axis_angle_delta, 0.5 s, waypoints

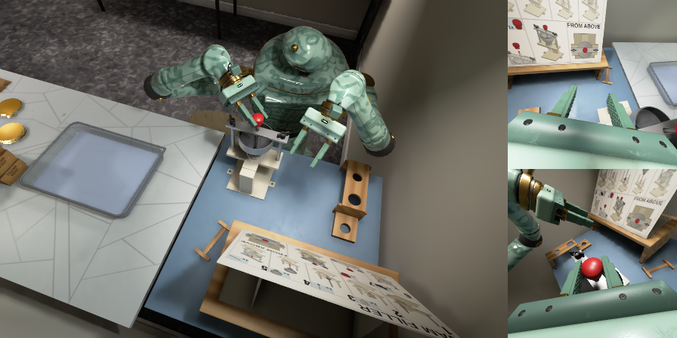R 495 -168 308, 64 62 -45, 70 -71 1, 34. L 619 -42 305, 61 -45 -65, -59 -80 0, 56. Base. Camera 1015 -197 875, -52 3 -85, -3 100 5

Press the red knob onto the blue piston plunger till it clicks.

right position: 0.0 0.0 -0.8; rotation: -0.21 0.51 -0.84 0.4; gripper: 2.4
left position: 0.0 0.1 0.0
base: 0.0 0.0 0.0
